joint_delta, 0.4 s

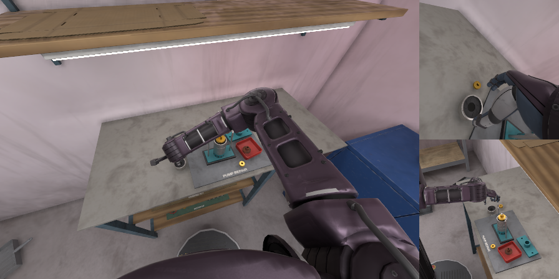R joints 89 5 -119 101 42 -67 106, 468 92 990, -1 -1 -100, 98 18 -1, 67, tips 13 0 104, 20 79 105, 5 79 106, -8 33 55, -18 33 50. Torso joints 805. Base. Head -7 52. Camera 127 -11 1520, 62 -7 -78, -12 -99 0

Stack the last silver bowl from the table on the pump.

R443501498464450507495501t500500500i500500500r500500500l500500500 T503 B500500500
